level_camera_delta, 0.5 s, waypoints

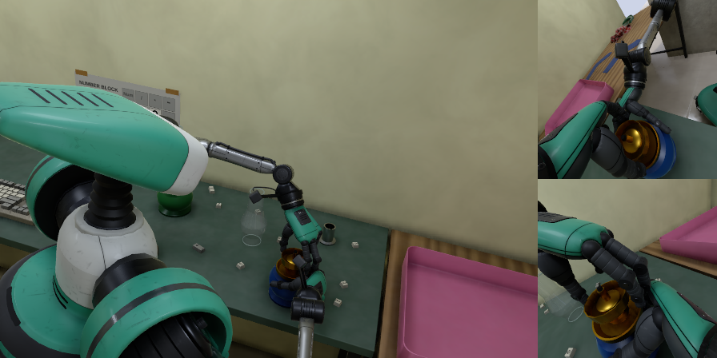R 154 805 916, -46 51 73, 84 0 54, 96, tips 16 -20 118, 22 98 127, 5 101 127, -11 101 123, -28 99 105. L 149 743 911, 0 100 2, -62 -1 79, 82, tips 15 3 124, 23 -95 125, 6 -94 125, -10 -40 62, -22 -39 56. Base. Camera 868, 5 49 87, 99 -11 0

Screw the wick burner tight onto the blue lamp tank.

R500504501499500500494t499514505i497484502m500492500r500498500l500500500 L501499501499411499498t499498500i500500500m501500500r500500503l500500503 B500500500
